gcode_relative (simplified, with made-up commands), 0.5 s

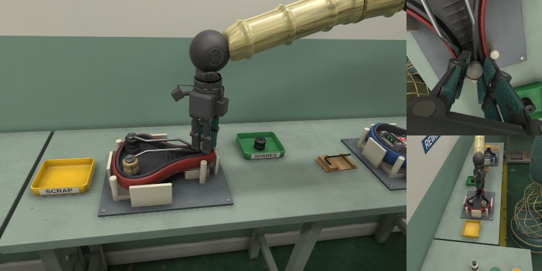R 629 189 103, -1 0 -100, 72 -69 -1, 22. Camera 87 383 511, 78 -27 -56, -30 -95 5

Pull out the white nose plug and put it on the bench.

G91 G1 X0.3 Y-0.6 Z2.8 A0.0 B0.0 C0.0 S0.1
